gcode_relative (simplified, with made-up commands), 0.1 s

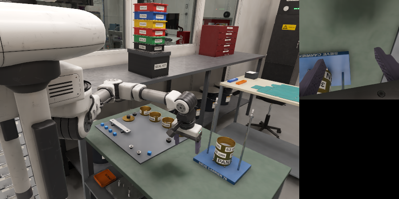R 653 -160 951, 26 2 -97, -9 100 0, 84. Base. Camera 8 -515 1440, 69 62 -37, 68 -73 4

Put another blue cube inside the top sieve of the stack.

G91 G1 X-10.3 Y22.4 Z-2.8 A-0.2 B0.0 C2.2 S84.2
